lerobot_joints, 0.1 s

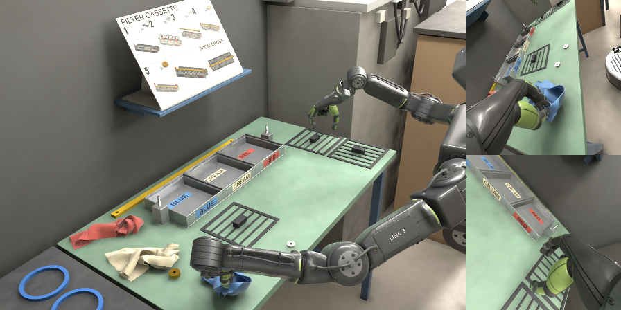R joints 59 51 -37 97 59 -83 20, 560 -303 145, 0 0 -100, 99 16 0, 60, tips 15 9 124, 24 84 125, 6 84 125, -10 40 66, -21 39 60. L joints 58 55 -16 41 83 -104 -86, 485 528 79, 1 -4 -100, -42 91 -5, 0, tips 15 -45 121, 23 -57 125, 7 -55 124, -10 -43 56, -22 -42 51. Torso joints 364. Base. Camera -14 1237 915, 48 -74 -48, -85 -52 -5
{"right_j1.pos": 58.8, "right_j2.pos": 51.4, "right_j3.pos": -37.4, "right_j4.pos": 97.0, "right_j5.pos": 58.7, "right_j6.pos": -83.0, "right_j7.pos": 20.2, "right_grip.pos": 62, "right_thumb_x.pos": 14.9, "right_thumb_y.pos": 9.1, "right_thumb_z.pos": 123.8, "right_index_x.pos": 23.8, "right_index_y.pos": 83.7, "right_index_z.pos": 125.1, "right_middle_x.pos": 6.1, "right_middle_y.pos": 84.1, "right_middle_z.pos": 124.8, "right_ring_x.pos": -9.9, "right_ring_y.pos": 40.1, "right_ring_z.pos": 65.8, "right_little_x.pos": -21.0, "right_little_y.pos": 38.8, "right_little_z.pos": 59.8, "left_j1.pos": 58.1, "left_j2.pos": 54.6, "left_j3.pos": -16.4, "left_j4.pos": 41.1, "left_j5.pos": 82.9, "left_j6.pos": -104.1, "left_j7.pos": -86.3, "left_grip.pos": 0, "left_thumb_x.pos": 15.3, "left_thumb_y.pos": -44.5, "left_thumb_z.pos": 121.2, "left_index_x.pos": 23.0, "left_index_y.pos": -56.6, "left_index_z.pos": 124.5, "left_middle_x.pos": 7.0, "left_middle_y.pos": -55.1, "left_middle_z.pos": 123.9, "left_ring_x.pos": -9.9, "left_ring_y.pos": -42.9, "left_ring_z.pos": 56.1, "left_little_x.pos": -21.8, "left_little_y.pos": -41.6, "left_little_z.pos": 51.0, "t1.pos": 364.1, "forward.pos": 0.0, "left.pos": 0.0, "turn_left.pos": 0.0}

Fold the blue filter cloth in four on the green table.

{"right_j1.pos": 58.8, "right_j2.pos": 51.4, "right_j3.pos": -37.4, "right_j4.pos": 97.0, "right_j5.pos": 58.7, "right_j6.pos": -83.0, "right_j7.pos": 20.2, "right_grip.pos": 63, "right_thumb_x.pos": 15.0, "right_thumb_y.pos": 8.8, "right_thumb_z.pos": 123.8, "right_index_x.pos": 23.8, "right_index_y.pos": 83.9, "right_index_z.pos": 125.1, "right_middle_x.pos": 6.0, "right_middle_y.pos": 84.3, "right_middle_z.pos": 124.8, "right_ring_x.pos": -10.0, "right_ring_y.pos": 40.2, "right_ring_z.pos": 65.3, "right_little_x.pos": -21.6, "right_little_y.pos": 38.7, "right_little_z.pos": 59.8, "left_j1.pos": 57.9, "left_j2.pos": 56.4, "left_j3.pos": -16.5, "left_j4.pos": 45.6, "left_j5.pos": 87.4, "left_j6.pos": -102.9, "left_j7.pos": -79.3, "left_grip.pos": 0, "left_thumb_x.pos": 18.6, "left_thumb_y.pos": -63.2, "left_thumb_z.pos": 112.2, "left_index_x.pos": 20.9, "left_index_y.pos": -44.7, "left_index_z.pos": 119.6, "left_middle_x.pos": 5.2, "left_middle_y.pos": -45.7, "left_middle_z.pos": 119.3, "left_ring_x.pos": -10.0, "left_ring_y.pos": -42.6, "left_ring_z.pos": 56.6, "left_little_x.pos": -21.5, "left_little_y.pos": -41.6, "left_little_z.pos": 51.0, "t1.pos": 364.2, "forward.pos": 0.0, "left.pos": 0.0, "turn_left.pos": 0.0}
